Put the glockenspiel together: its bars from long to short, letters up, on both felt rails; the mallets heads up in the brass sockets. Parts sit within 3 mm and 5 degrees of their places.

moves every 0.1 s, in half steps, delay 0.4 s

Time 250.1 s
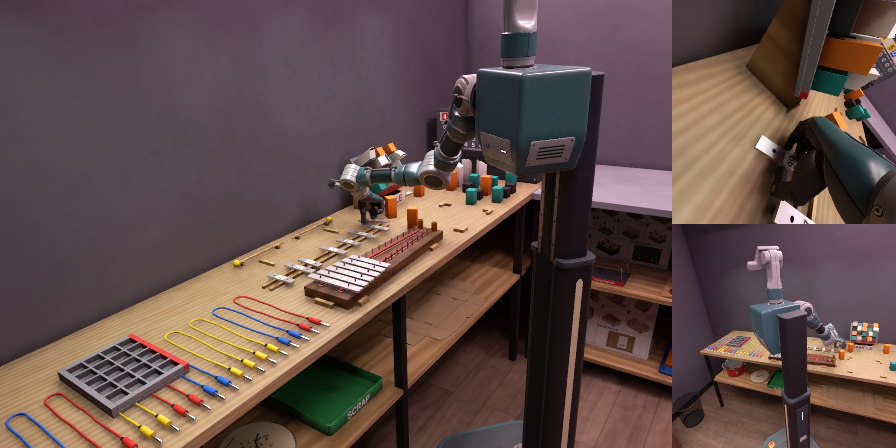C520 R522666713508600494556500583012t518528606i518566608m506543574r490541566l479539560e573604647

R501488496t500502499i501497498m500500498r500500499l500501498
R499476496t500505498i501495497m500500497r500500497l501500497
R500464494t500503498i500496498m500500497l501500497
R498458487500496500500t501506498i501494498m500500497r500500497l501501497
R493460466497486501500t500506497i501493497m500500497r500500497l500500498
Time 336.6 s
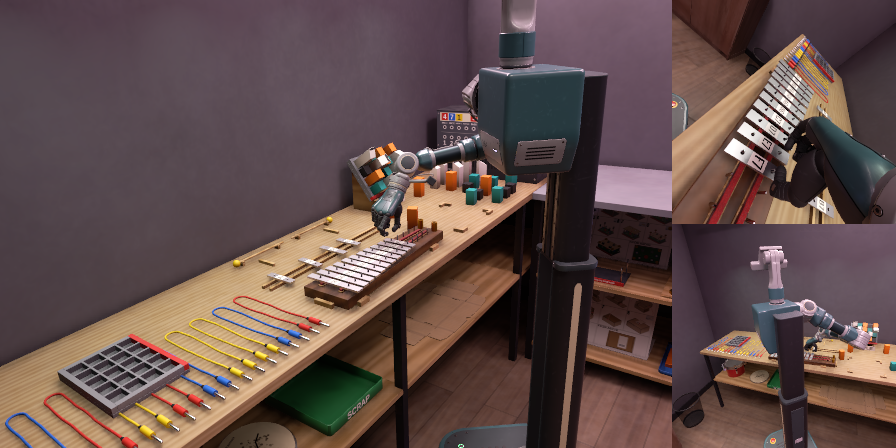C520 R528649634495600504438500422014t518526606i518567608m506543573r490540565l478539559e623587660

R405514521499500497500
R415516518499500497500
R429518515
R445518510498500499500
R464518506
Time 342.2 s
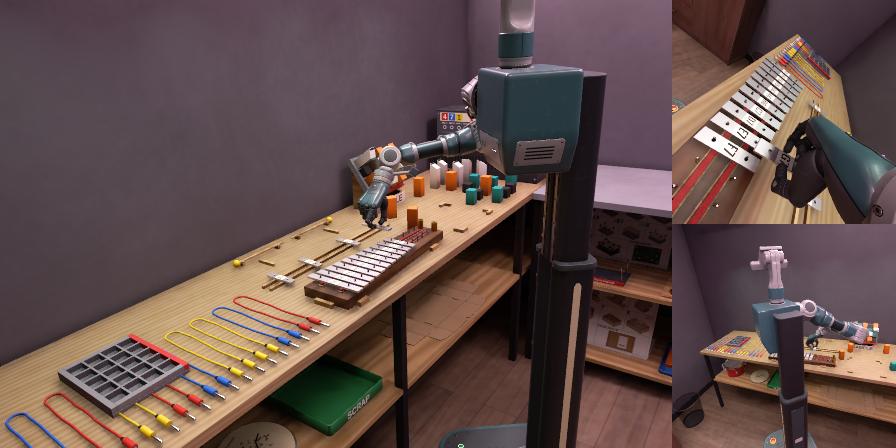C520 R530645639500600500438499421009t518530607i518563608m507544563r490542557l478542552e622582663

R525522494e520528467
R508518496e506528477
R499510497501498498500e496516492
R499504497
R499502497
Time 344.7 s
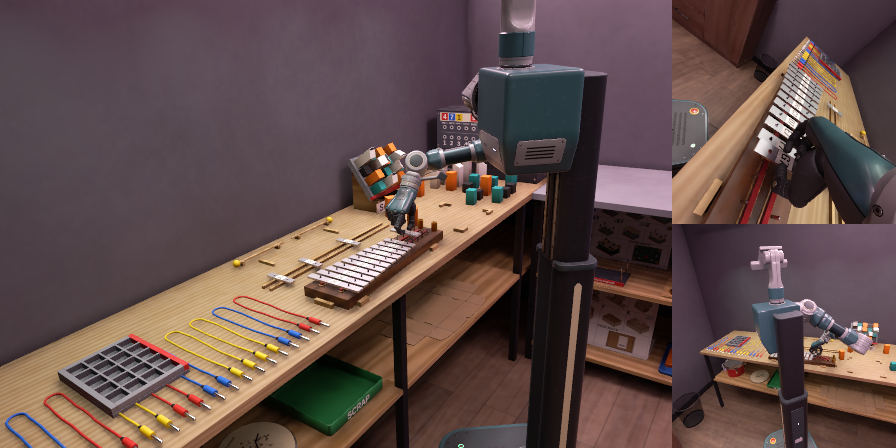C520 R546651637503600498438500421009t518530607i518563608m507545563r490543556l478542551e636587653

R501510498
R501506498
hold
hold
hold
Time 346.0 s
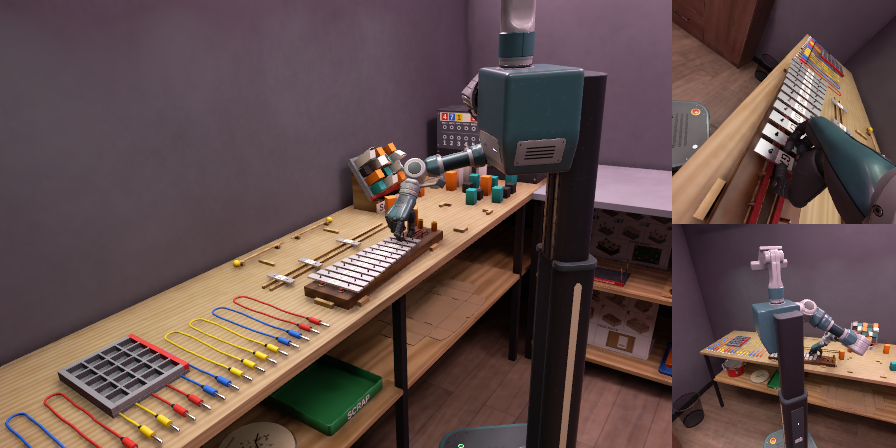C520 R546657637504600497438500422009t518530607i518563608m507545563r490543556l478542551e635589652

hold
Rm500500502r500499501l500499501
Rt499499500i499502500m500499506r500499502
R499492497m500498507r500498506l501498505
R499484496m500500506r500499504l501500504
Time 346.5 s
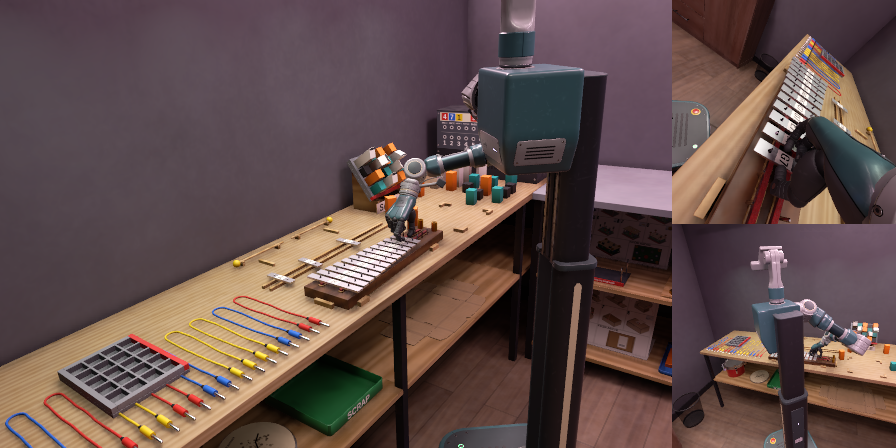C520 R546656637504600497438500422013t518527607i518565608m507545563r490543556l478542551e635589652

R494472494m500500504l501500503
R486466491m500500503r500500502l500500502
R464472483m500500502
R441484475m500500502r500500502l500500502
R421492465r500500502
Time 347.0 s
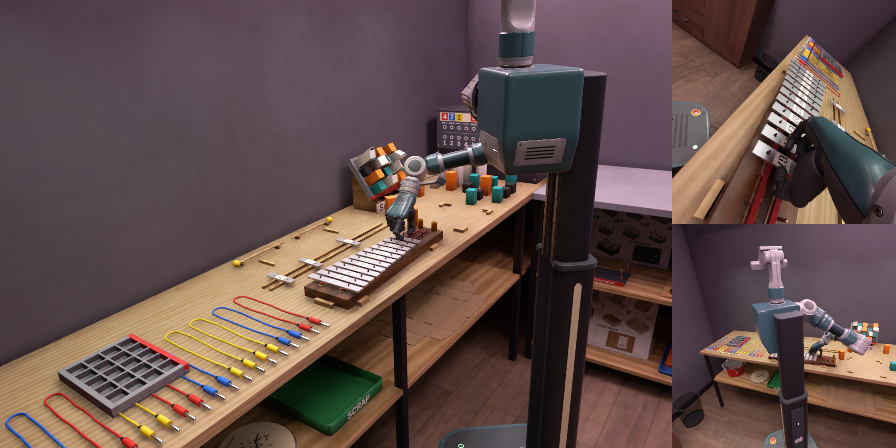C520 R545653637504600497438500422014t517526607i517567608m507543571r490541561l478540555e635588653

R409496459r500500502l500500502
R404498455r500500502
R402500454l501500501
R402502454501500503500r500499501l501499501
R400502453
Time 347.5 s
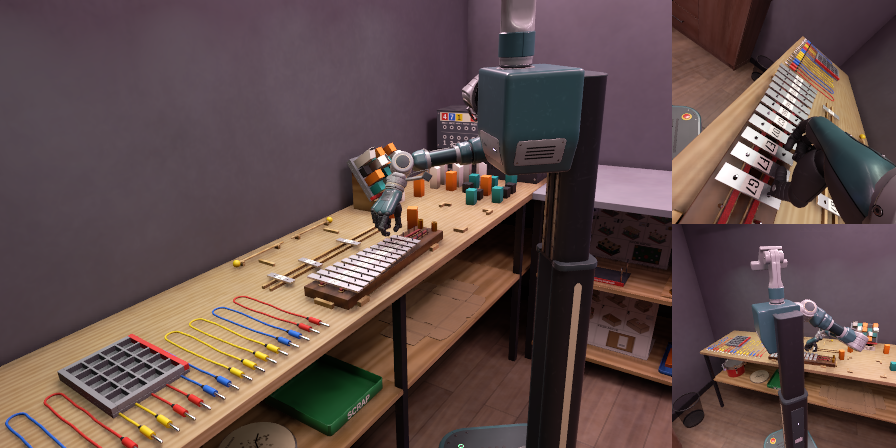C520 R530649630504600497438501422014t517526607i517567608m507543574r490541564l478540558e620591659

R400504453501498504500r500499501
R402504454
R402504452e406538454
R404506453e406534447
R404508453501500503500
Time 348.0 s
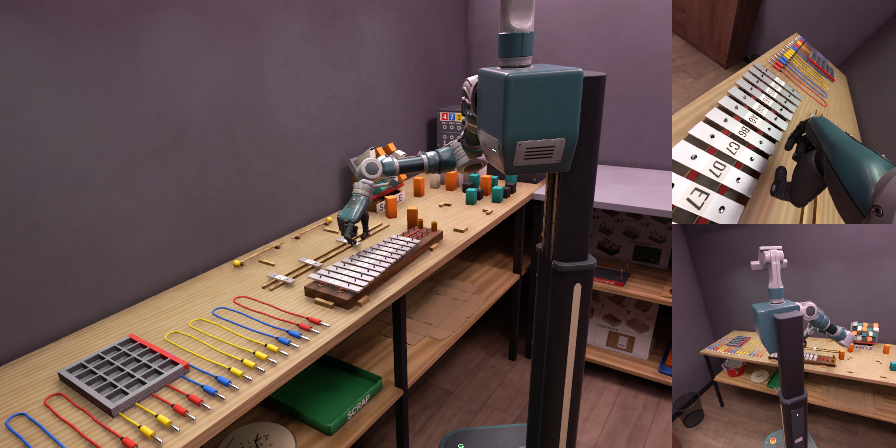C520 R503650619503600498438501421014t517526607i517567608m507543574r490540566l479539560e594599657

R404508455
R404510455
R407512456501500503500
R417512459
R427512465
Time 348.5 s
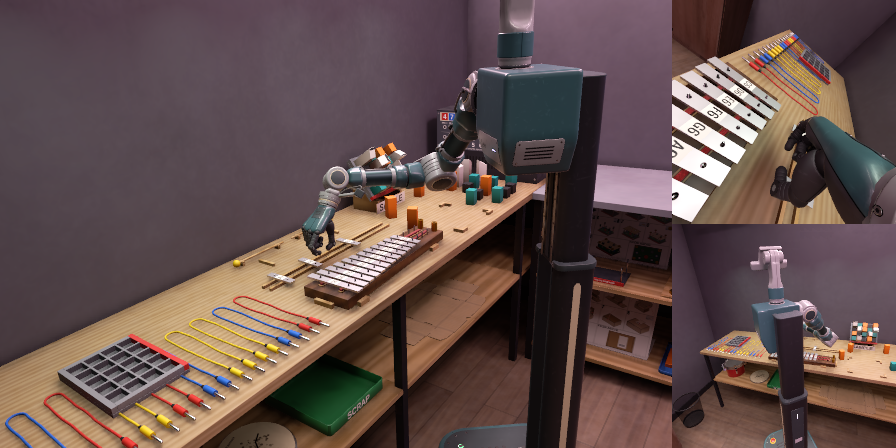C520 R477653608503600499438501421014t517526607i517567608m507543574r490540566l479539560e569606644

R444512473501500503500
R459512479
R474512484
R486510491501500503500
hold
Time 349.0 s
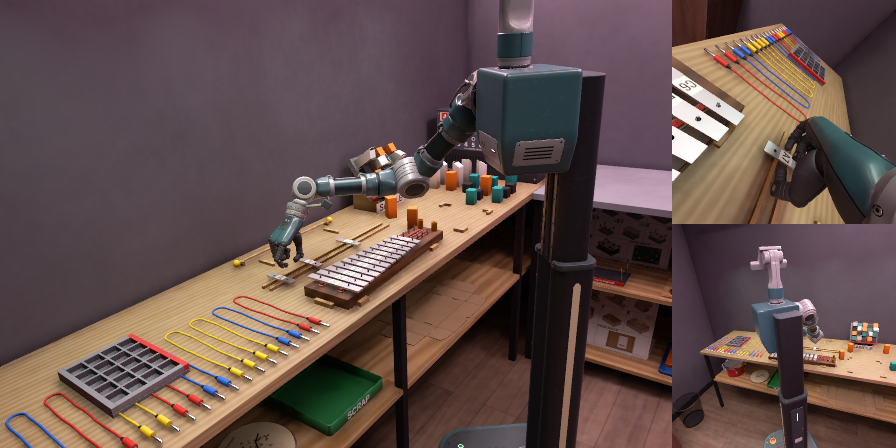C520 R456656598502600499439501421014t517526607i517567608m507543574r490540566l479539560e549605630

R501500498
hold
hold
hold
hold
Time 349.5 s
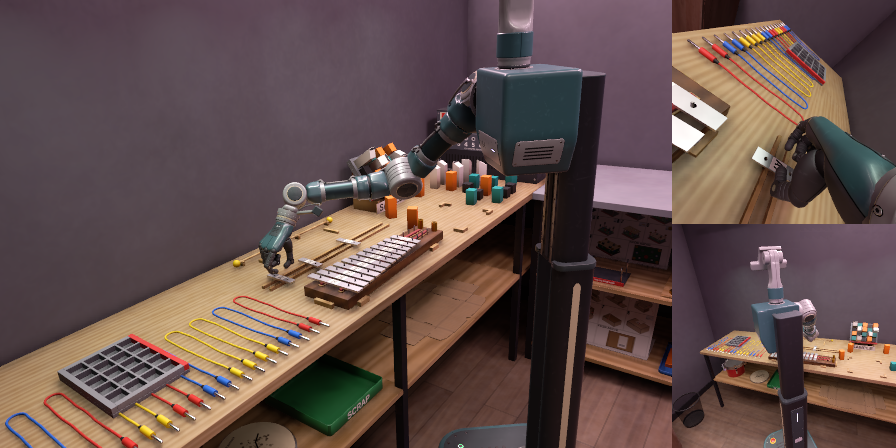C520 R452659597501600500439500421014t517526607i517567608m507543574r490540566l479539560e545604626

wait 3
R504498499
hold
R504498499
hold
hold
R502502501
R501510503
R500518506499500502500
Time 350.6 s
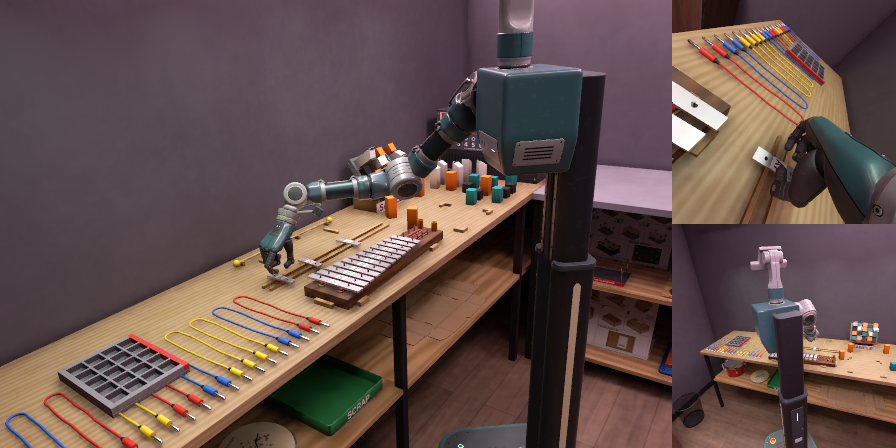C520 R452658597501600500439500421014t517526607i517567608m507543574r490540566l479539560e545604627

R502522507
R502522505
R502518501
R501512498
hold
R503502499
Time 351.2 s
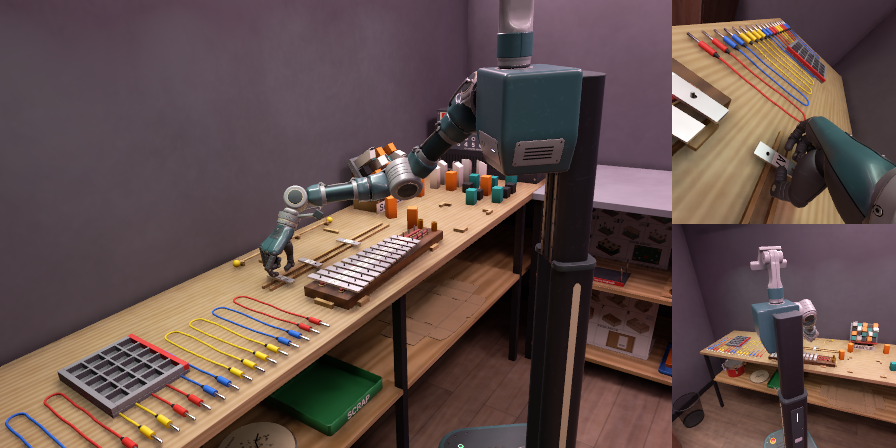C520 R452663599500600500439500421014t517526607i517567608m507543574r490540566l479539560e545604626

hold
hold
hold
hold
R501498496t501505500i501495500
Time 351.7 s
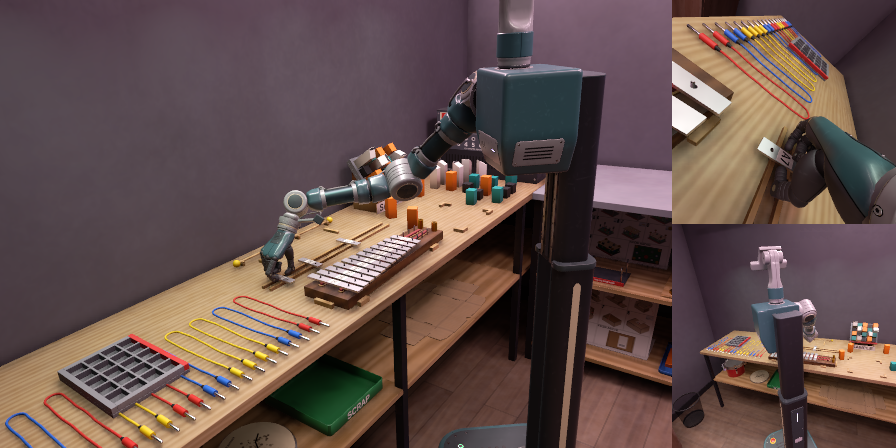C520 R452665599500600500439500421014t517526607i517567608m507543574r490540566l479539560e545604625

hold
Ri500495500
Ri501495500
Rt499499499i500498499
R503498499t500502497i501496497m500500498r500500498l500501498
Rt500506496i501494496m500500497r500500497l501500497
R503490499m500500497r500500497l501500497
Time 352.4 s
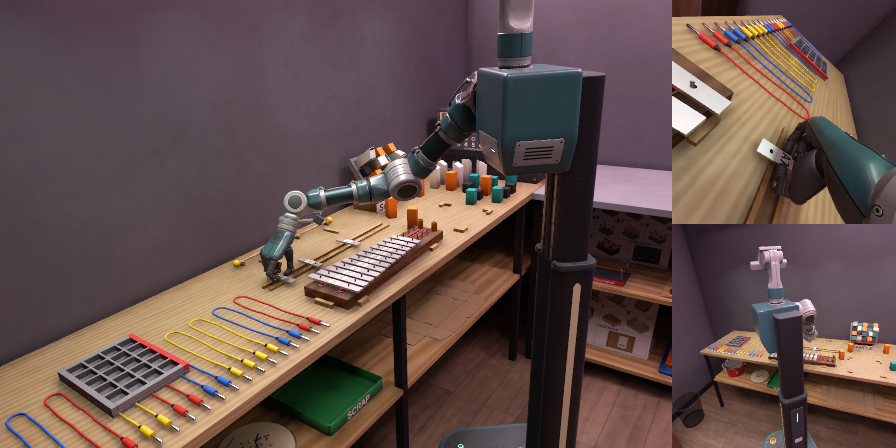C520 R452665598500600500439500421008t518530607i518563609m507543574r490540566l479539560e545604625

R506480502t500507498i501492497m500500497r500500497l501500497
R511466504m500500497r500500497
R521456507m500500497r500500497l500500498
R544456518t501507496m500500497r500500497l500500498
R568460531
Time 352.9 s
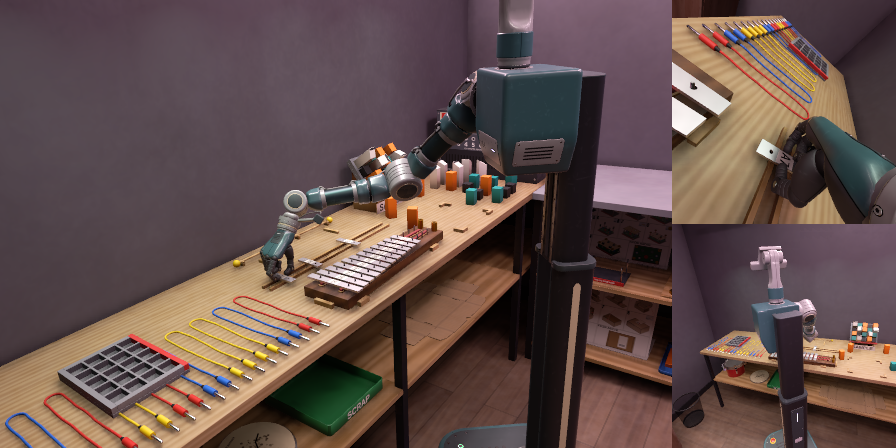C520 R452663599500600500439500421008t518530606i518563608m507543571r490540563l479539556e545604626

R588466540m500500497r500501497l500501498
R597470543
R603476545
R603480545m500501498r499501499l500501499
R603482545
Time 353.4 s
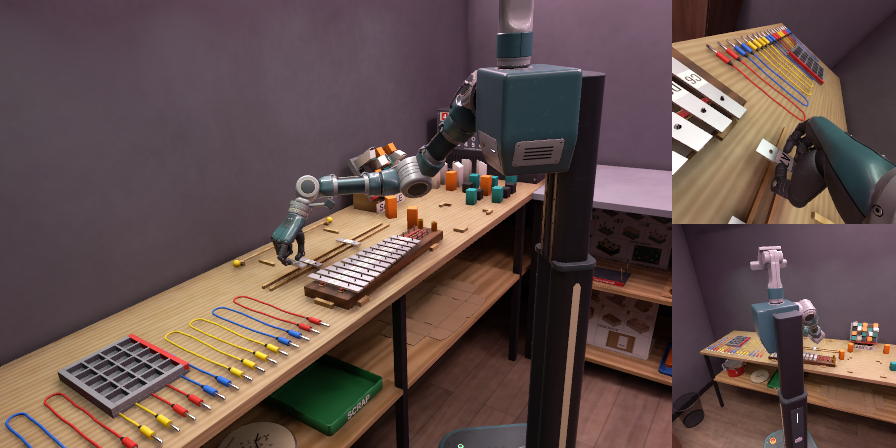C520 R465653605500600500439500421008t518530607i518562608m507543566r491540558l479540553e558606638

R605484546
R605486546t499507497m500501499r500502499l500501499e599466548
R605488546e600462540
R605488546e601458532
R605490546
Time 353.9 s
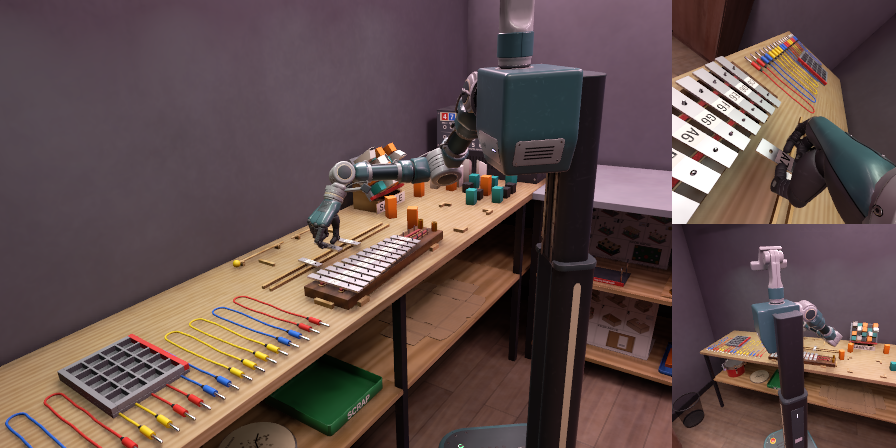C520 R492648617500600500439500421009t518530607i518562608m507544563r490541557l478541551e584601654

R605494546
R606496547
R606498547
R605500546
R596504541
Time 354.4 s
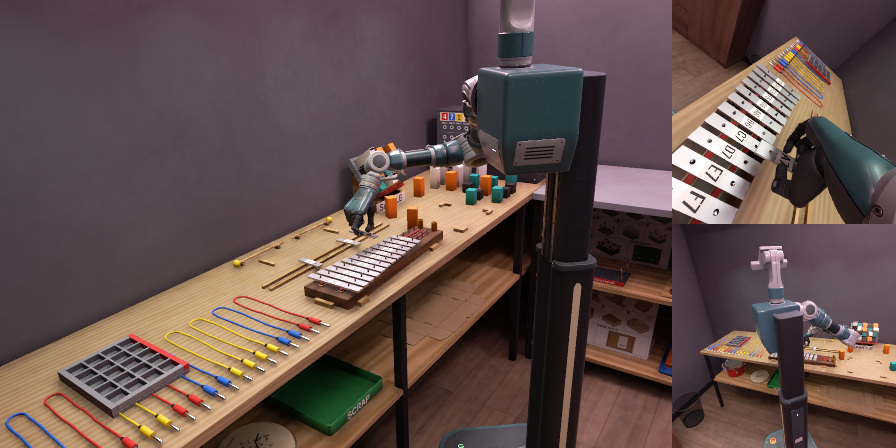C520 R518645629499600499439499421009t517530607i518562608m507545563r490543556l478542551e611591662

R585508537
R566514528e553506459
R548518519e535522457
R526518509e516522472
R508516503e501512490
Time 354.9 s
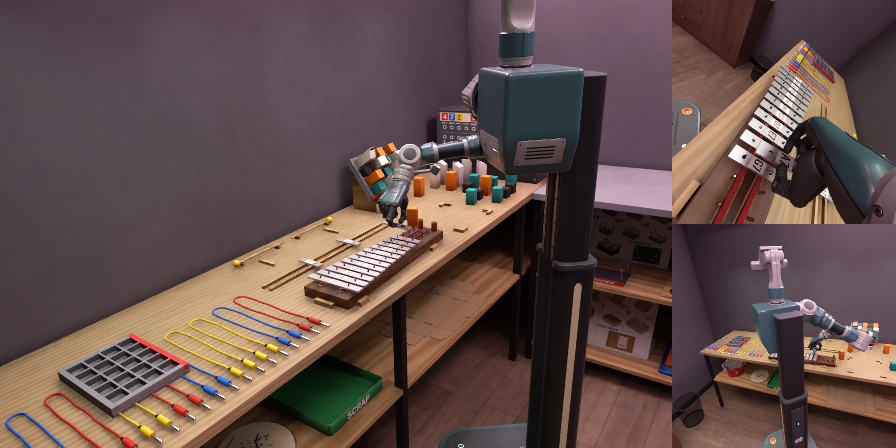C520 R544646640499600499439499421009t517530607i518562608m507545563r490543556l478542551e636584655

R501512498
hold
hold
hold
hold
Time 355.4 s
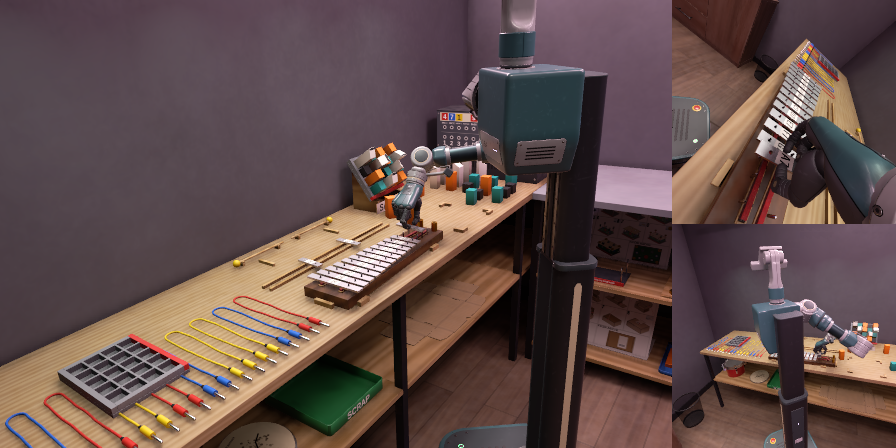C520 R550650643500600499439499421009t517530607i518562608m507545563r490543556l478542551e641588648

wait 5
R498500499
R496500499
hold
R499500497
hold
hold
R499500497501500498500
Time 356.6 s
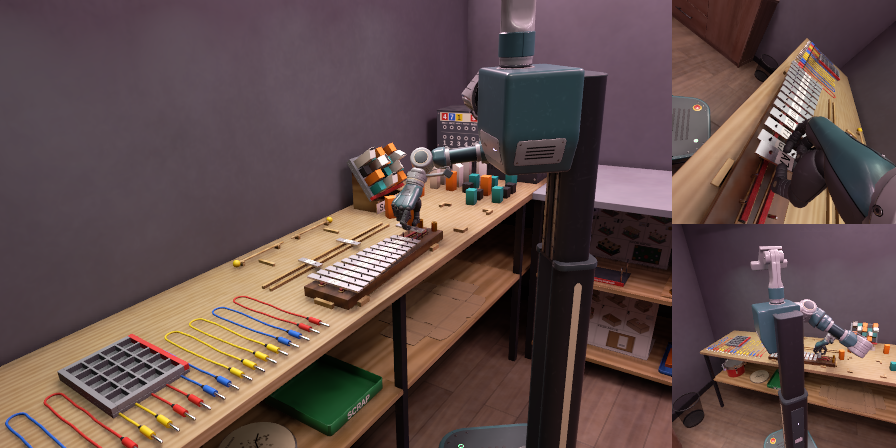C520 R550650643500600499439499421009t517530607i518562608m507545563r490543556l478542551e640588649

R499502497499502497500
R499504497496502494500
R499506497494502494500
R499506497496502494500
R499508497496502494500
R499514497495502496500
R499520497497502497500
